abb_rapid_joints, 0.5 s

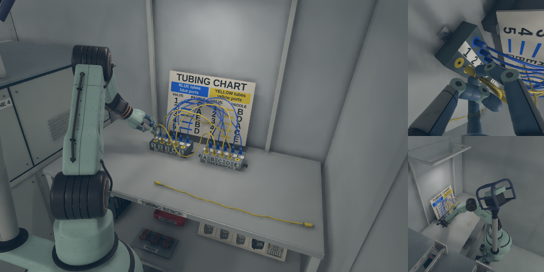R joints -26 33 95 -65 56 141, 564 93 96, 43 -57 -70, 16 -71 68, 17, tips 0 28 100, 10 1 143, -12 1 144. Torso joints 252. Base. Camera -447 -423 712, 84 22 -49, 28 -96 4
MoveAbsJ [-26.4,32.7,95.2,-64.7,55.7,140.7], vmax, fine, tool0;
g_MoveTo 17.3;
Set_thumb [0.0,27.9,99.6];
Set_index [10.0,0.9,143.5];
Set_middle [-11.9,0.6,143.8];
Set_torso [252.5];
Set_base [0.0,0.0,0.0];

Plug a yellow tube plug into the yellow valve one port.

MoveAbsJ [-26.4,33.5,95.6,-65.7,55.2,142.1], vmax, fine, tool0;
g_MoveTo 2.6;
Set_thumb [0.0,27.9,99.7];
Set_index [-4.9,-0.8,135.4];
Set_middle [3.8,-0.6,136.1];
Set_base [-0.1,0.1,0.0];
